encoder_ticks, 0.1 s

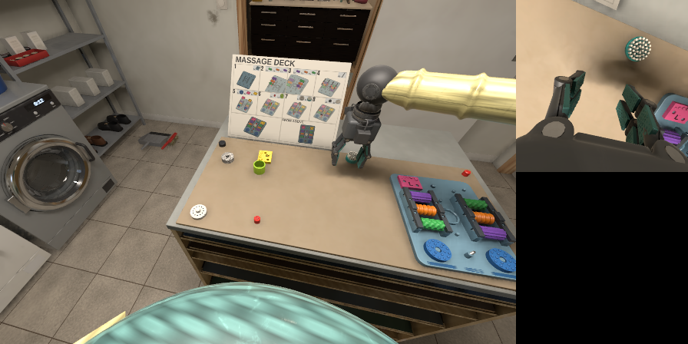R joints 110 37 74 110 -76 -81 -120, 680 -69 85, 0 0 -100, 18 -98 0, 65. Torso joints 531. Camera 125 26 540, 65 23 -73, 34 -94 0
3304,2464,2888,3303,1180,1124,680,65,531

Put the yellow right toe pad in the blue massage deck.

3298,2395,2899,3285,1187,1142,724,65,531
